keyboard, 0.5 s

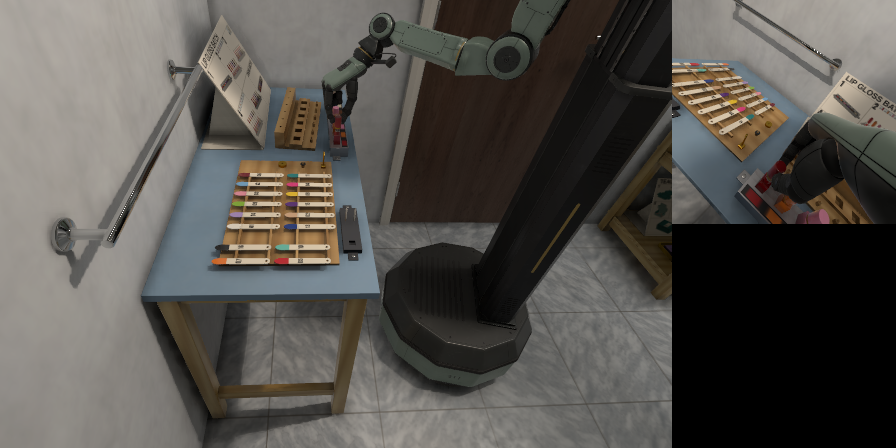R 39 538 1016, 0 99 -12, -96 -3 -27, 3, tips 20 42 148, 21 74 150, 9 54 76, -13 52 68. Base. Camera 1415, 4 69 72, 100 -6 0

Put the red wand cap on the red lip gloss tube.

> d1 f9 e4 x3
